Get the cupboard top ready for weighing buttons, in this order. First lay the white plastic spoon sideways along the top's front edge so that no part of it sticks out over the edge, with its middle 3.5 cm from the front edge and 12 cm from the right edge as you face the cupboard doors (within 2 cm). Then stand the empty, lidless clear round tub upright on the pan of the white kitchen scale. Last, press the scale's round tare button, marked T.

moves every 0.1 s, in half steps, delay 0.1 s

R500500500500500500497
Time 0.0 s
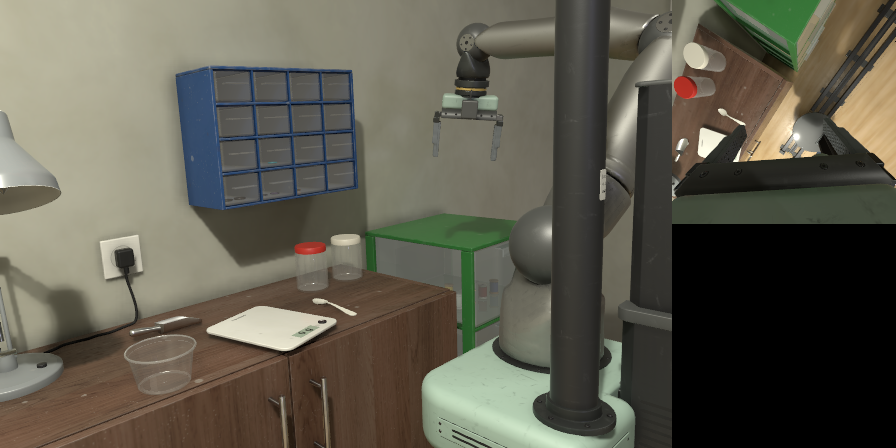C510 R568522543491599514597511479110e633478469

R493506499502498499500
R481518498504494500493
R465534497507486501500
R451548495512480501493
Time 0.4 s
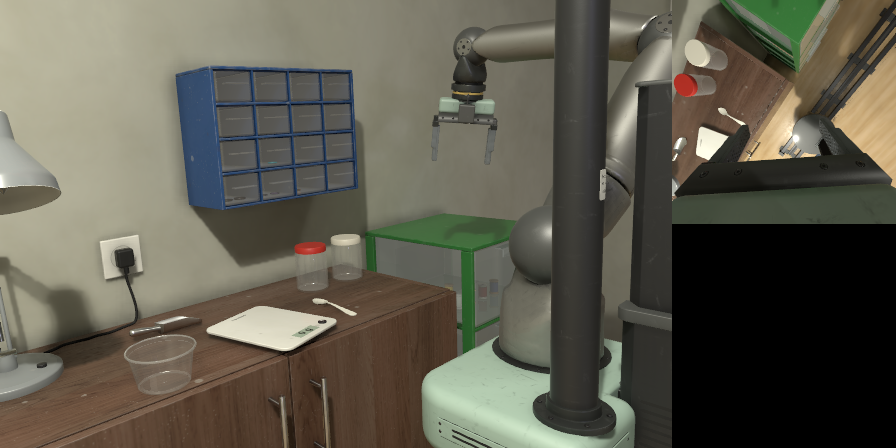C510 R565525543491598516598512483100e633478469

R438558492513476500500
R431564491513474500492
R429568492516474501500
R429568491516474501492e485506534
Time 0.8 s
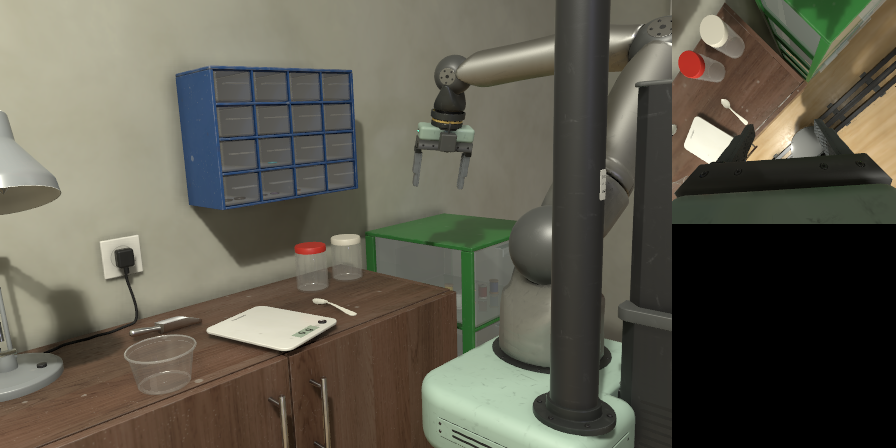C510 R551539542487596523599512503085e632479474

R429566491516474501500
R427566491516472501492
R428566489514472502500
R429568491514474502492
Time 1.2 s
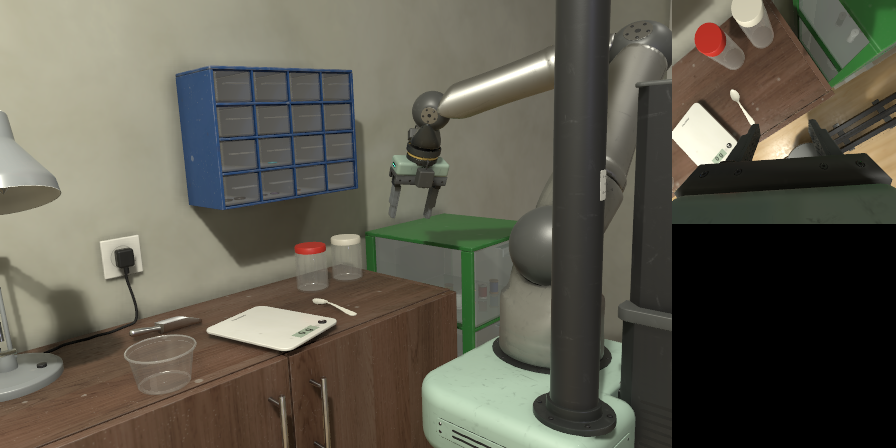C510 R535554539481593532596511525069e627479481

R429568492516474501500e446492544
R427566491516472501493e441496547
R427566491516472501500e433498551
R429566491516474501493e431506554
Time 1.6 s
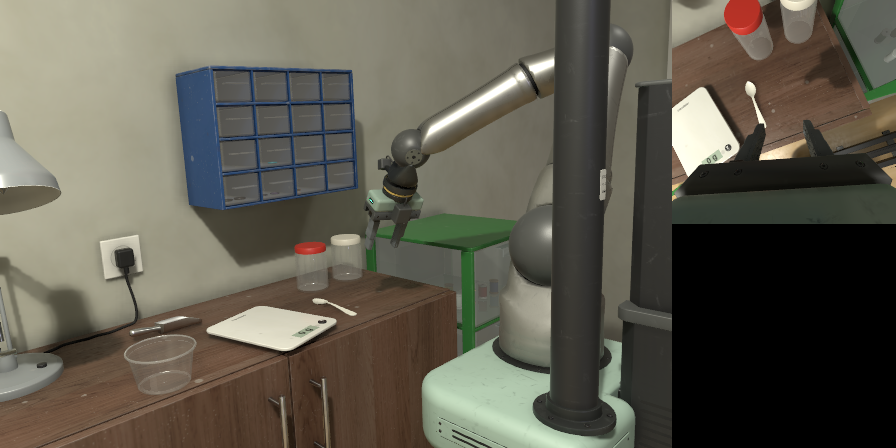C510 R519569537473589537589508545054e615478491

R431564491516474501500e435518559
R434560492514476502497e441532562
R447548492512480501500e453536554
R463534493509486500500e469532542
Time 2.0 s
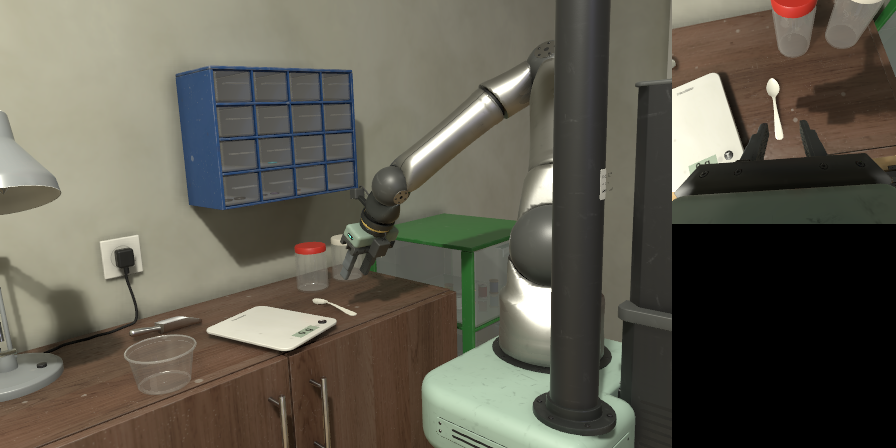C510 R504583535465584541578502562044e601482504

R480518496504492500500
R491506500
hold
R500500500
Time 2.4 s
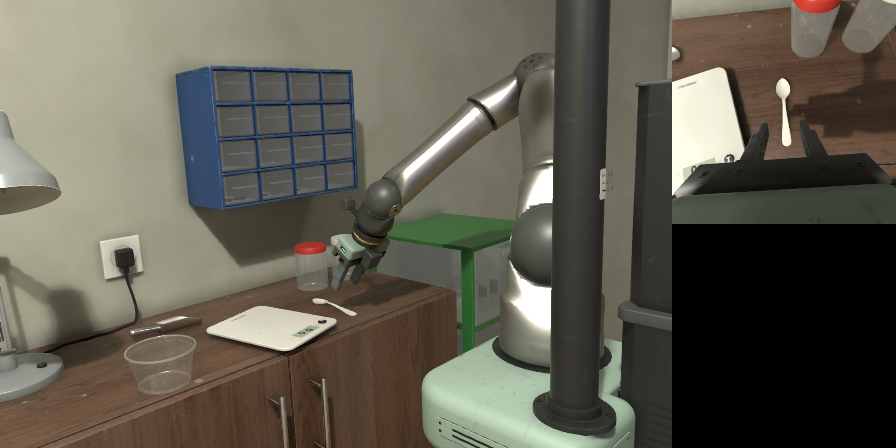C510 R500586535463583542575500566044e596486510

R500500500500500500497
R497508504
R492518511500500500496
R486530518
R480540523500502500497
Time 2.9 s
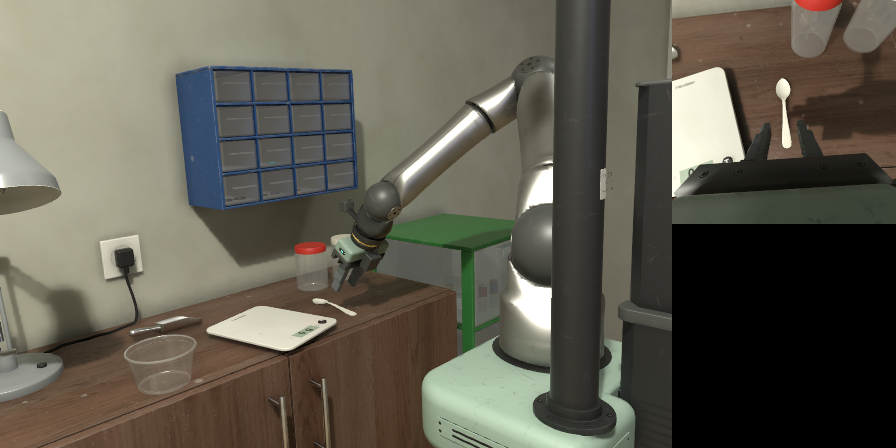C510 R499588536463583542575500566037e595488512

R479542521
R484536517
R489528514
R489524514
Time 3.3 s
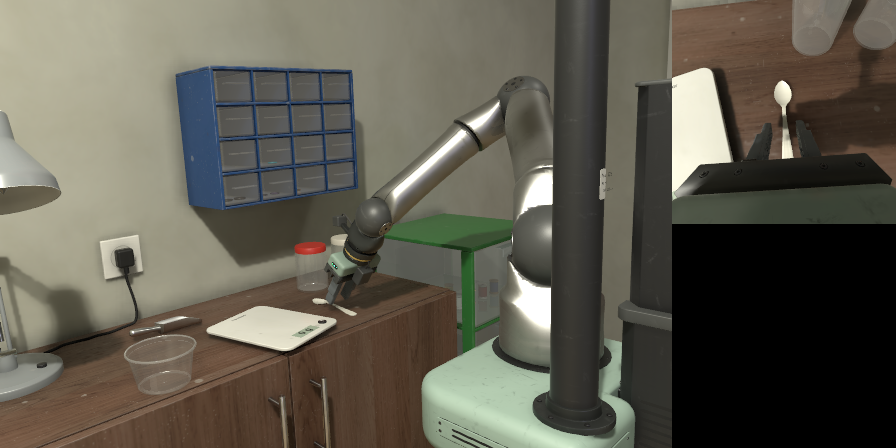C510 R495597540464583542576500565034e591496520

R493518508
R496508502
R500502500
hold
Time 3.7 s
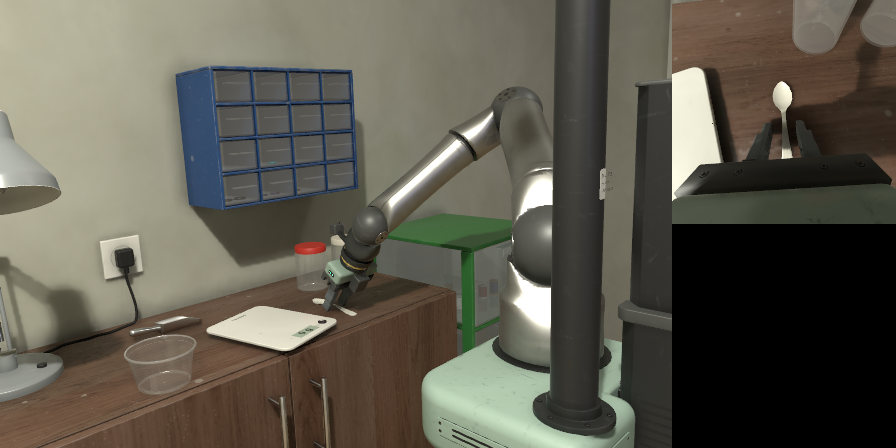C510 R494601542463583542576500565034e589500522

R500500500500500500475
hold
hold
hold
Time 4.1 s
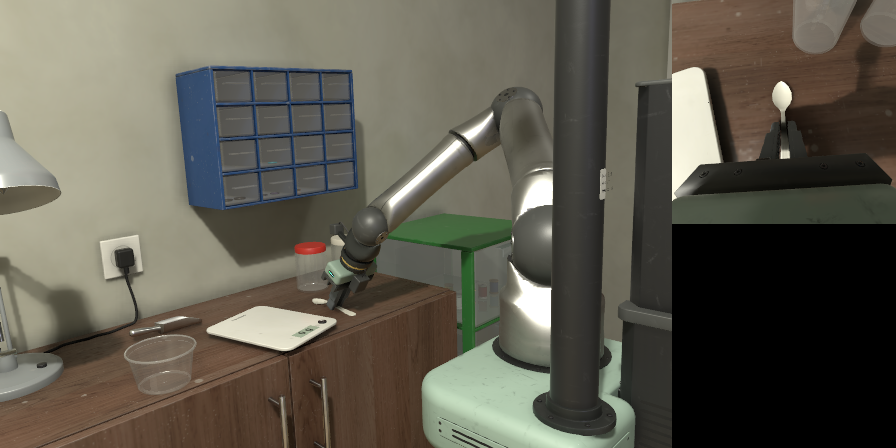C510 R494601542463583542576500565011e589500522

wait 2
R505486502500506500500
R509472505500512500500
R516462505500520500500
R521462507500528500500
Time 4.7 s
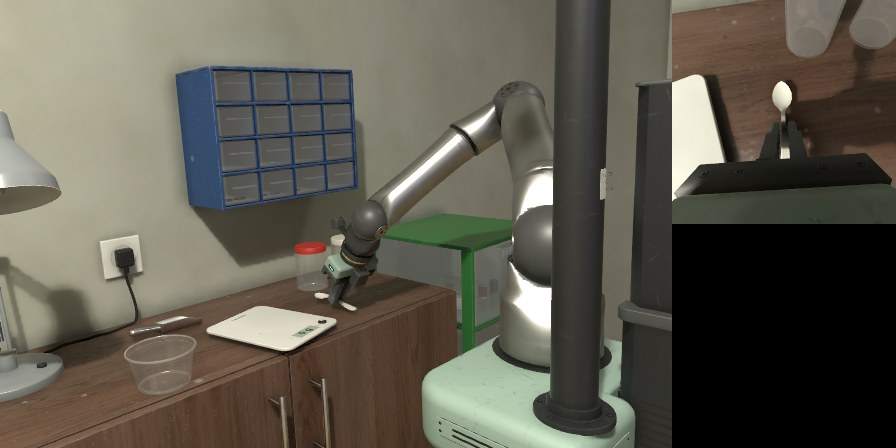C510 R495597542466583544580500560011e590498521

R527470509502532499500
R529482510500534500500
R529490510500536500500
R532496511500536500500
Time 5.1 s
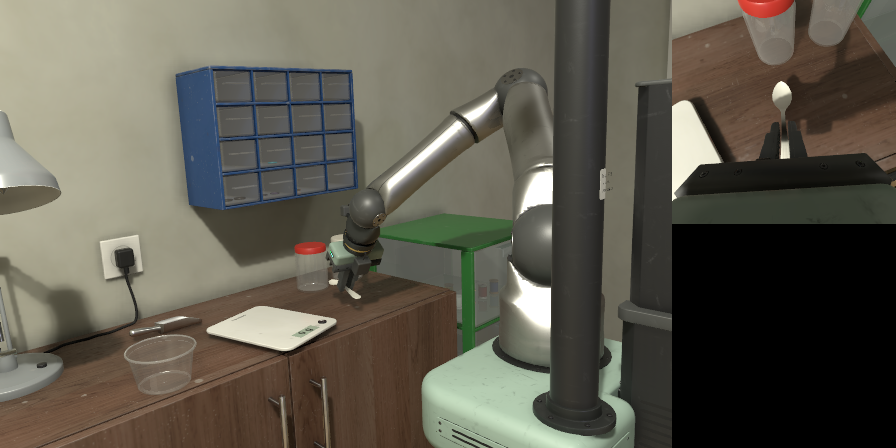C510 R501591545478583551592500539011e589492517

R532502511500534500500
R534504510500534500500
R534504510500536500500
R534504510501536497500
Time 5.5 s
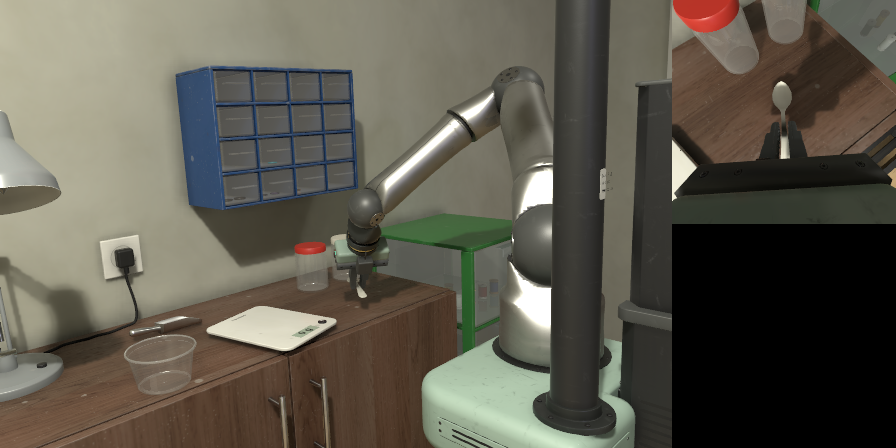C510 R509591547492583555599501513011e588491516

R534506510499536498500
R533506508500536500500
R535506507500536500500
R533506508500534500500
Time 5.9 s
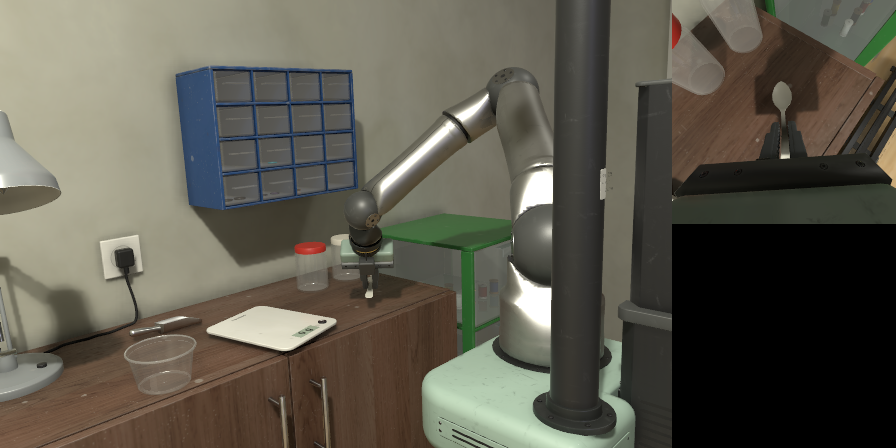C510 R516593549508583555599500485011e586491517

R533504508500534500500
R533504508500536500500
R533504508499536498500
R534506506499534498500
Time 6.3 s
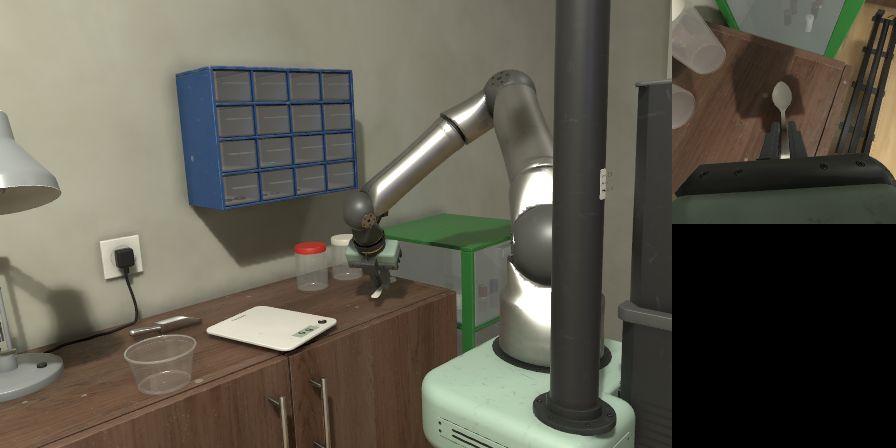C510 R524594551523583551591500459011e584492518

R534506506500534500500
R532504506502536499500
R529504506502534499500
R527504505500530500500
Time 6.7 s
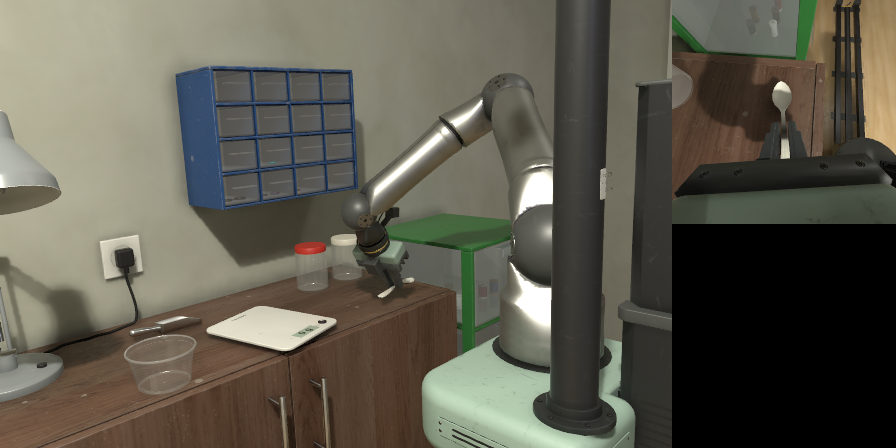C510 R531595552536583543577500436011e584494519

R522504505500522500500
R515502504500516500500
hold
R503500501
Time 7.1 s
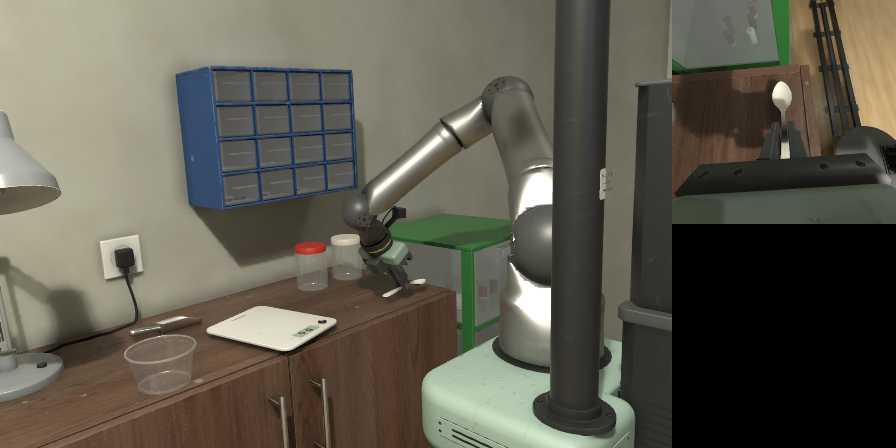C510 R535595553542583537566500425011e584495520

hold
hold
R502512499
R502524499
R501526497
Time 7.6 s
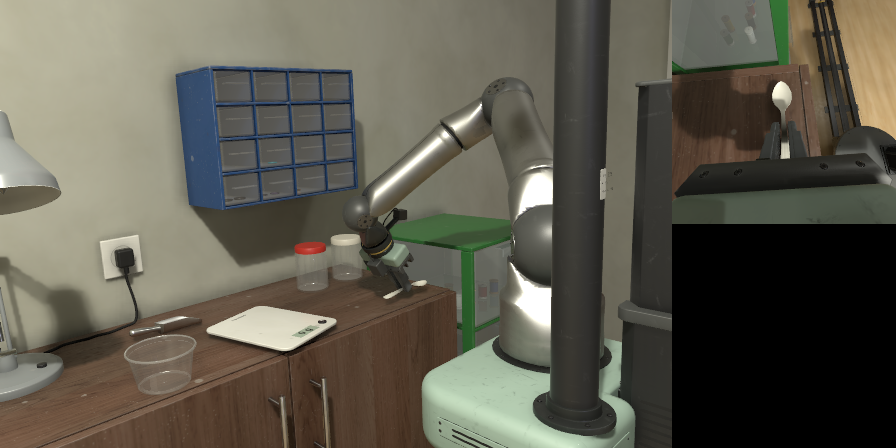C510 R536597553542583537566500425011e584496520

R501522497
R500512500
R500504500
hold
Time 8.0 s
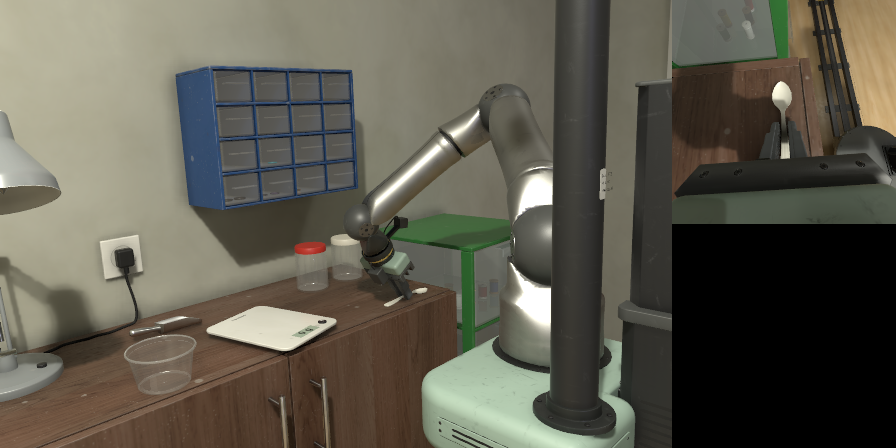C510 R536601553542583537566500425011e583498522

hold
R500500500500500500521
hold
hold
hold
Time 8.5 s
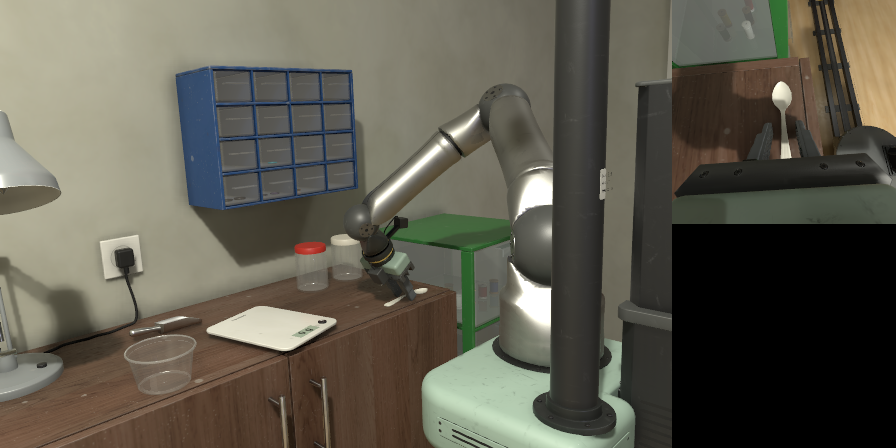C510 R536601553542583537566500425032e583498522

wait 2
R494484496498496501500
R487466491499490503500
R476448483499480503500
R463438474500472504500
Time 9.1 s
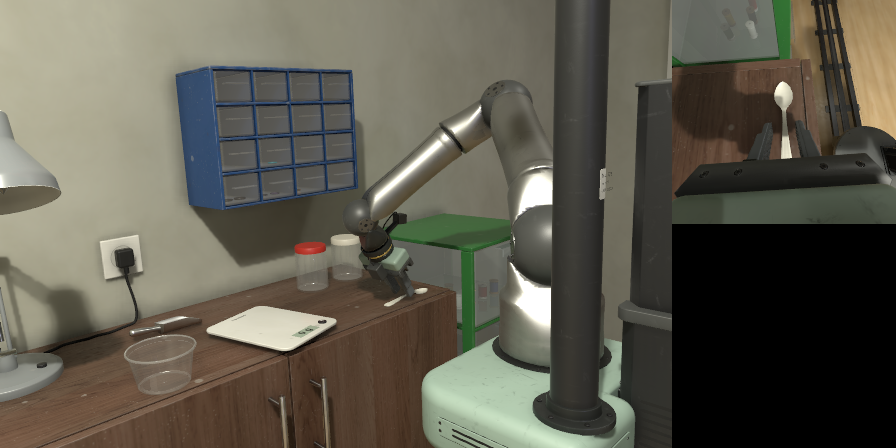C510 R534597552540583538569500427032e584496520

R449446465498468505500
R444462458498466505500
R439476457498464505500
R437486453498464505500
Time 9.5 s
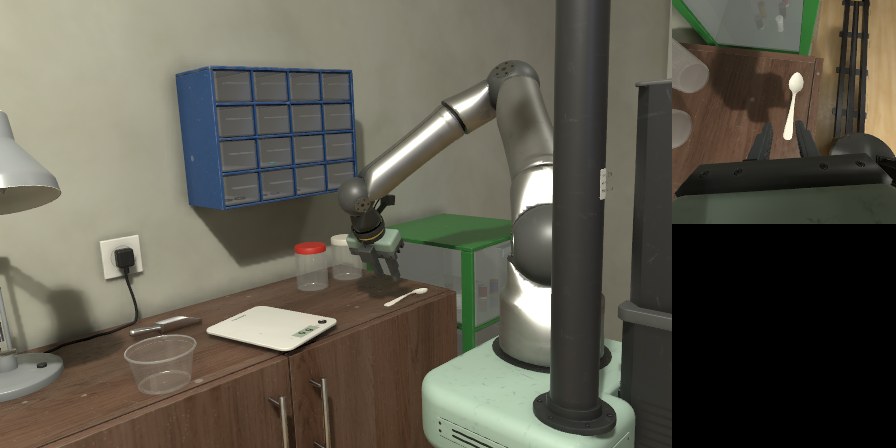C510 R524586544527585545584503446032e585488514

R434492452497464508500
R436492451497464508500
R436490451498464505500
R436490451498464505500
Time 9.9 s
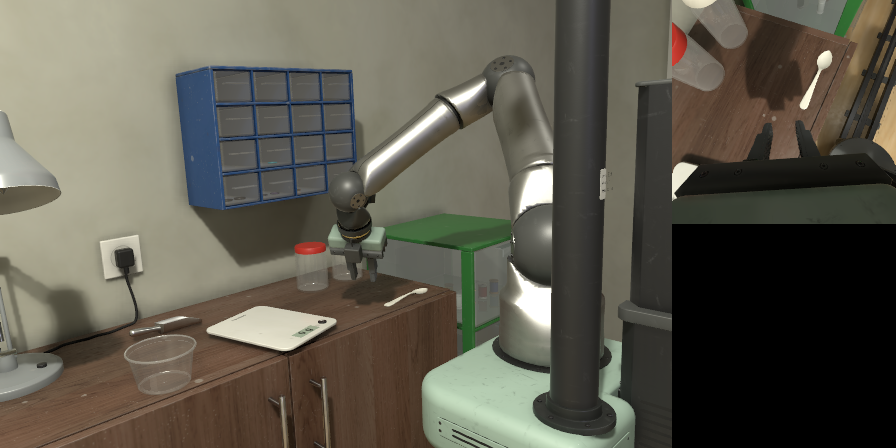C510 R510583533509587549595507471032e582486513

R435492449496464506500
R435492449497466508500
R435492449499466507500e479510508
R437492449498464505500e480512510
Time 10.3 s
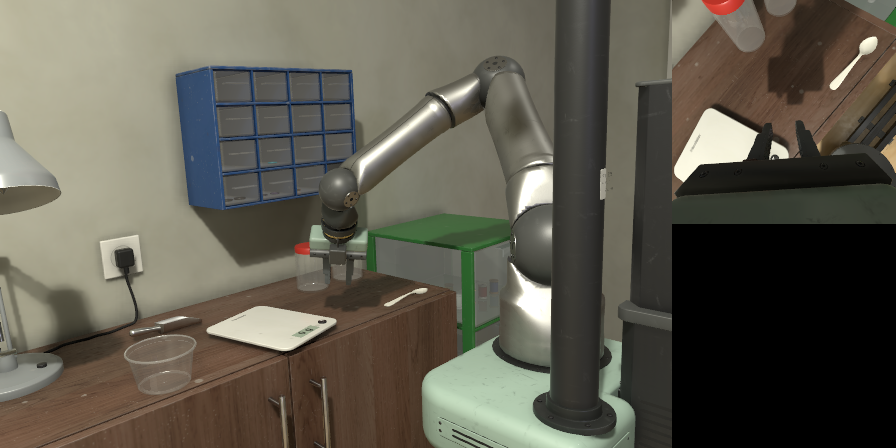C510 R495581522492587548599511497032e577486514

R437492449496464506500e478512509
R435490449499464507500e478510509
R434490448499464507500e473512509
R436490447496464506500e473514509
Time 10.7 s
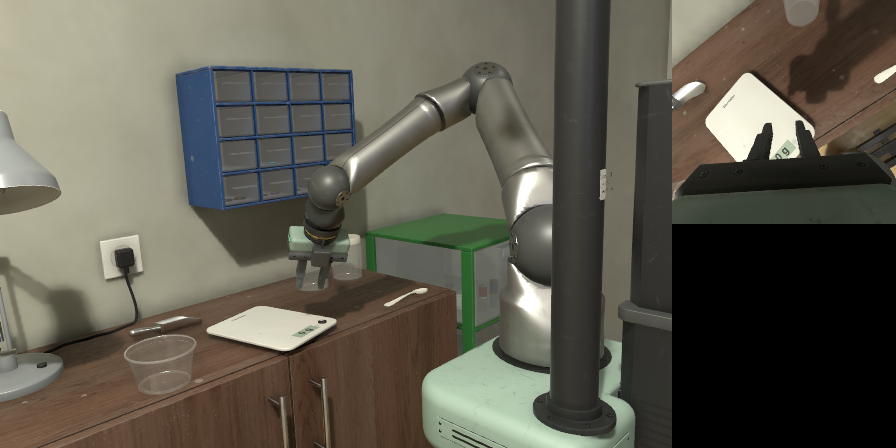C510 R481579511475587542596515525032e572489515

R439490448496464506500e473516509
R438490446499464507500e470518511
R438492446499464507500
R436492447496464506500
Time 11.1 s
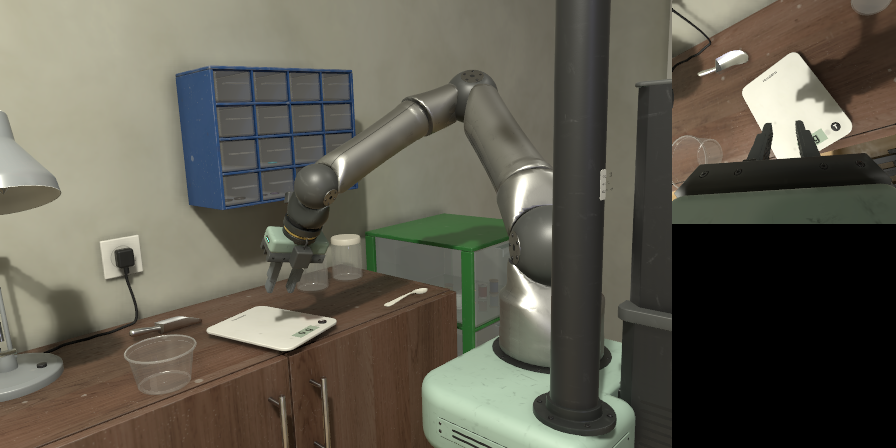C510 R467577499461586532585520550032e565492517

R438494446496464506500
R438498446499466507503
R440500445499466507500e458532510
R440502447496464506507
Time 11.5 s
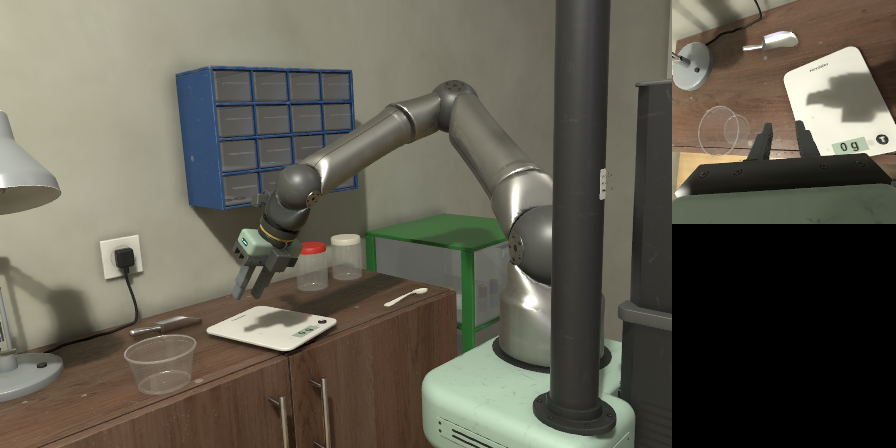C510 R453576487450584519567524570033e556496519

R443504448496464506500
R448506452499468507500
R460506464500476504500
R473504477499484503500
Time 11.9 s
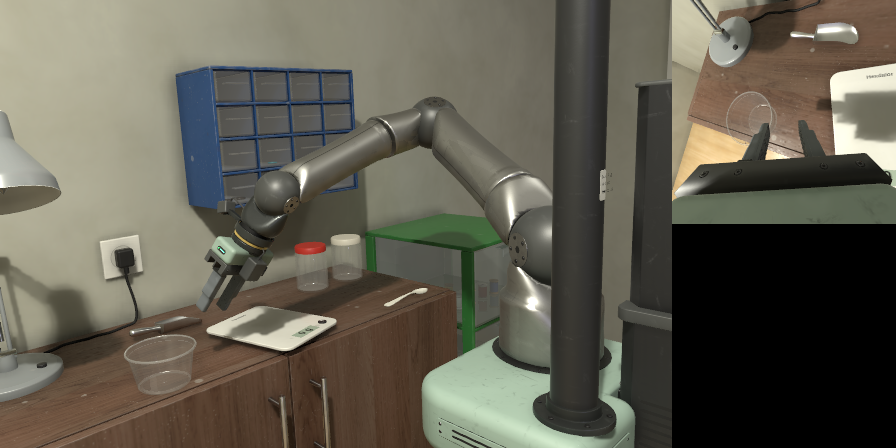C510 R440577475443582503545528585040e547504520

R488502488
R496500497
hold
R500500500
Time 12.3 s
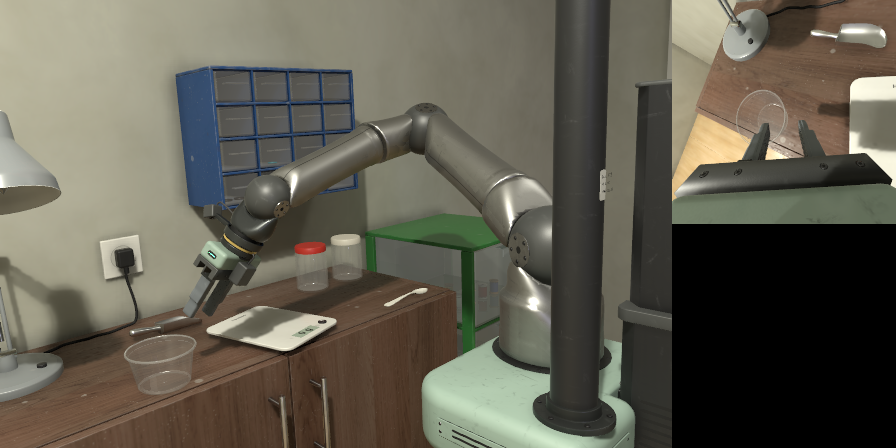C510 R437577472442582499539529588040e544506520

R500502500
R493510499
R484520499500500500496
R475530499
R470538499500500500496
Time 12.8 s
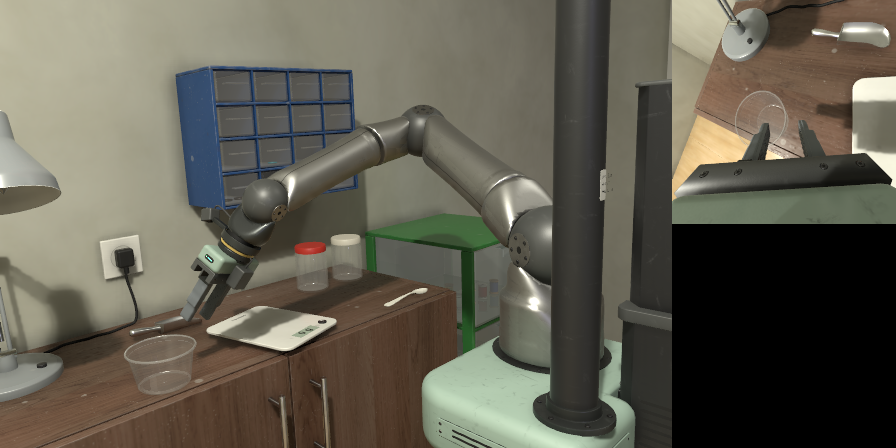C510 R435580472442582499539529588036e542507520

R472538498e470534503
R477536498
R480530501
R484526499
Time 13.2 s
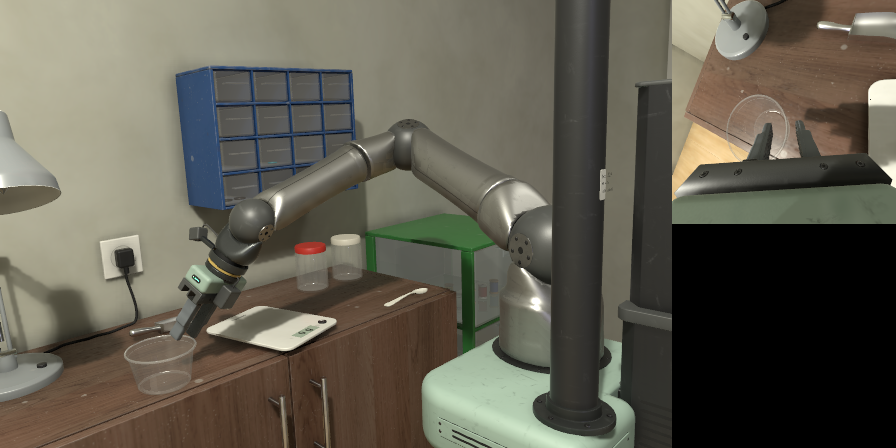C510 R429588471442582499539529588032e535514520

R491514500
R497504499500500500497
hold
R500500500500500500478
